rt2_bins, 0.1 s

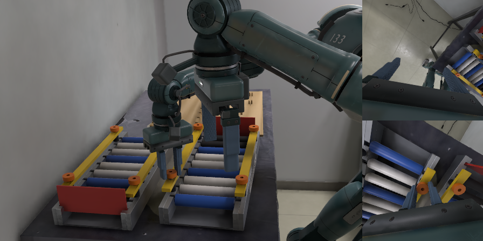R 509 145 102, 0 0 -100, 80 59 0, 28. L 355 459 309, -1 0 -100, 35 -93 0, 110. Base. Camera 294 1087 590, 18 -92 -35, -98 -17 -6

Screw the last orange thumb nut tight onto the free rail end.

0 128 128 128 128 128 86 203 128 128 128 128 128 128 0 128 128 128
